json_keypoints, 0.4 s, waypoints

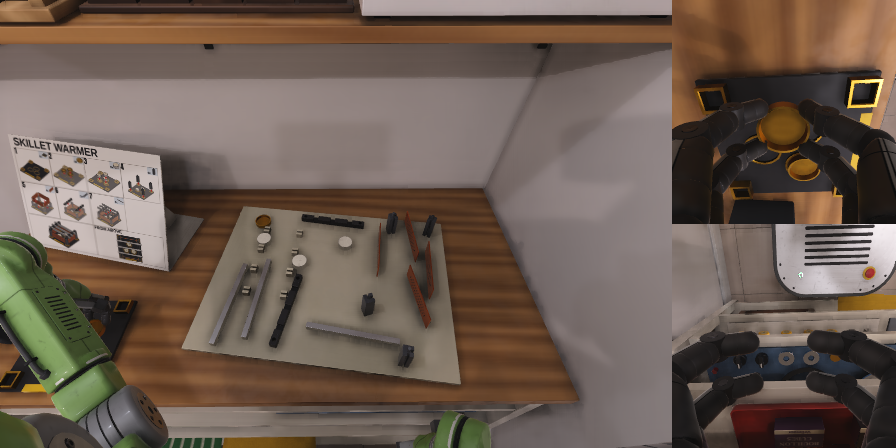R 172 -190 768, 1 0 -100, 0 100 0, 34, tips 19 -25 130, 18 25 131, -18 25 131, -18 -25 130. L 380 513 949, 2 8 -100, -100 8 -1, 23, tips 19 18 146, 18 -20 146, -18 -21 146, -18 20 146. Base. Head 0 49. Camera 109 1 1591, 66 0 -75, 0 -100 0
{"right": {"points": [171.9, -189.7, 887.7, 172.5, -216.7, 767.8, 172.5, -163.1, 767.6], "thumb": [18.8, -24.8, 130.4], "index": [18.4, 24.7, 130.6], "middle": [-18.4, 25.0, 130.9], "ring": [-18.4, -24.8, 130.4]}, "left": {"points": [378.0, 502.8, 1069.0, 358.5, 514.3, 949.2, 401.1, 511.0, 949.6], "thumb": [19.2, 18.3, 146.3], "index": [18.4, -20.5, 145.9], "middle": [-18.4, -21.2, 146.2], "ring": [-18.4, 20.5, 145.8]}, "base": [0.0, 0.0, 0.000], "head": [-0.001, 0.851]}

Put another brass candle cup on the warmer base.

{"right": {"points": [171.8, -189.6, 887.7, 172.4, -216.6, 767.8, 172.3, -163.0, 767.7], "index": [18.4, 24.7, 130.7], "ring": [-18.4, -24.7, 130.4]}, "left": {"points": [357.1, 538.2, 1039.4, 343.1, 550.0, 919.9, 371.4, 549.9, 920.0], "thumb": [17.8, 7.2, 142.2], "index": [20.4, -4.5, 139.9], "middle": [-16.9, -4.2, 140.2], "ring": [-16.4, 6.5, 140.8]}, "base": [0.1, -0.1, 0.000], "head": [-0.003, 0.851]}
